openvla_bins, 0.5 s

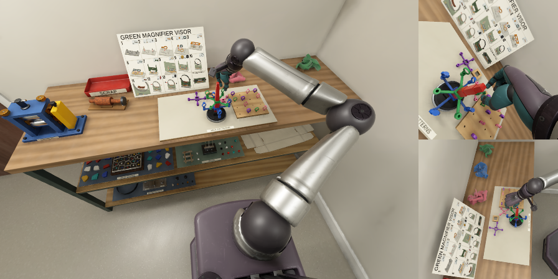R 62 -240 763, 14 50 85, -52 -69 50, 10, tips 15 29 124, 15 64 126, 6 43 74, -10 40 66, -22 39 59. Base. Camera 641, 0 -57 -82

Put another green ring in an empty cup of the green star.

197 147 133 138 167 143 26 128 128 128 128 128 128 128 128 128 128 128 128 128 128 128 128 128 128
